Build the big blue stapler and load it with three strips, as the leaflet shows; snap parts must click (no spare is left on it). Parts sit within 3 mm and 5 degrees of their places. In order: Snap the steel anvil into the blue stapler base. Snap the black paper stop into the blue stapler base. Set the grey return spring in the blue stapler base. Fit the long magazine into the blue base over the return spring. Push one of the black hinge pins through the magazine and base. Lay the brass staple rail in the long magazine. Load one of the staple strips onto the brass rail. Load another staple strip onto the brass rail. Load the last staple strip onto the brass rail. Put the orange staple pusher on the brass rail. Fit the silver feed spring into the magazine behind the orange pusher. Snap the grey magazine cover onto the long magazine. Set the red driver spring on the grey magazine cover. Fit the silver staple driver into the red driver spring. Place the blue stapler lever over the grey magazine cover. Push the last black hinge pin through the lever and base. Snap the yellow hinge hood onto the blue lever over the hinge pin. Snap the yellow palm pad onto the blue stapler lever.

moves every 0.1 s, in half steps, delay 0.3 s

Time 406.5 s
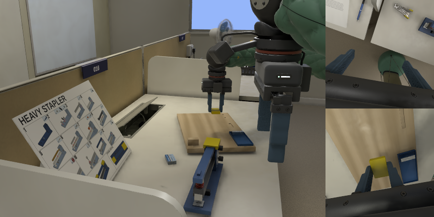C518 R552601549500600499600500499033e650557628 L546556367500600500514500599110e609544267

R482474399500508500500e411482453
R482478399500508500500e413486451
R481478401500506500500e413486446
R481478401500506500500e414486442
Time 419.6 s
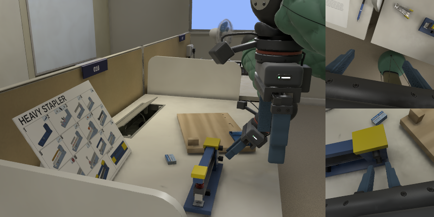C518 R553615481438576517527500596026e599540592 L546556367500600500514500599110e609544267

R493510504
R497504503500498500500
hold
R501496502500500500500
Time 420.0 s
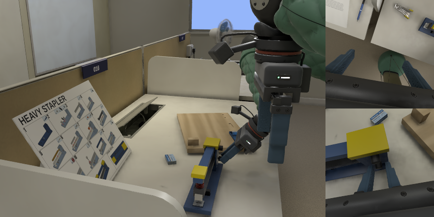C518 R549620482438576517527500596026e599542592 L546556367500600500514500599110e609544267

hold
R502498499500500500474
hold
hold
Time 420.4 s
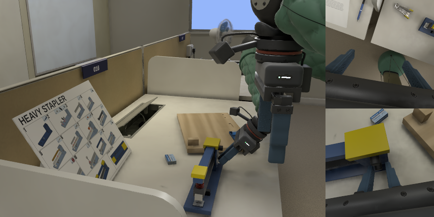C518 R549620483438576517527500596026e599543593 L546556367500600500514500599110e609544267

hold
hold
hold
hold
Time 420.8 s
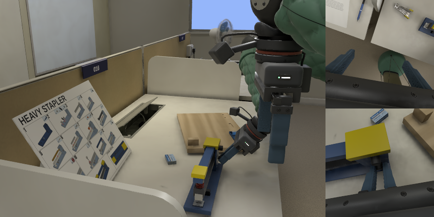C518 R549620482438577517526500596015e599543592 L546556367500600500514500599110e609544267

hold
R499496503
R495496504
R493498504
R495498504
R503498501
R503498501
